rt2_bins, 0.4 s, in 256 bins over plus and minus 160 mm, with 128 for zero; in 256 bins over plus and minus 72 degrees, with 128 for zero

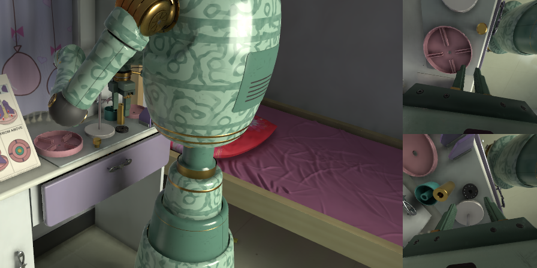R 408 -81 93, 0 0 -100, -97 23 0, 64. L 389 163 127, 0 -1 -100, -100 5 0, 20. Base. Camera -647 1036 752, 48 -77 -43, -82 -57 11

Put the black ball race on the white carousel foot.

0 127 126 106 128 128 128 107 128 128 128 128 128 128 208 128 128 128
